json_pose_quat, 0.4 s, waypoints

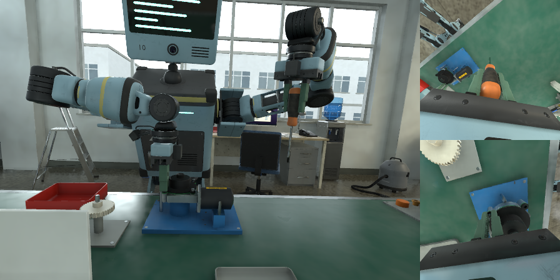R 440 19 107, 1 0 -100, -100 2 -1, 8. L 430 362 329, -1 -1 -100, 72 69 -1, 29. Base. Camera 995 107 318, -99 6 -15, 5 100 4
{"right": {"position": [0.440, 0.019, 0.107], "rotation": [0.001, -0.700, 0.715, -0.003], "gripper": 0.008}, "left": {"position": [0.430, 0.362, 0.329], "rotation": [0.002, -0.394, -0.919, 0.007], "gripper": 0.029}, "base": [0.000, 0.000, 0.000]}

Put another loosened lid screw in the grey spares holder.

{"right": {"position": [0.440, 0.019, 0.111], "rotation": [0.001, -0.700, 0.714, -0.003], "gripper": 0.000}, "left": {"gripper": 0.000}}
